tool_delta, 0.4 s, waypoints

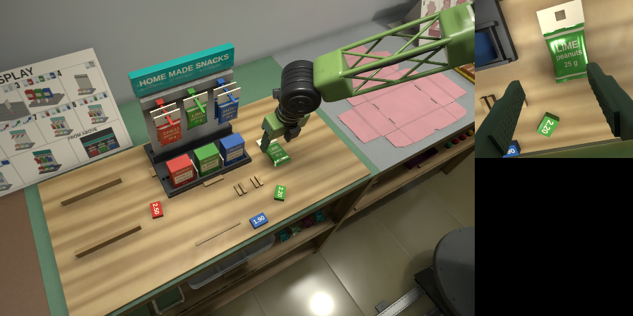R 142 706 547, -7 99 13, 87 0 49, 71. Base. Camera 806, 4 82 57, 100 -5 0

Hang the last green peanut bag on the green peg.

R492524514500484500500 B500500500
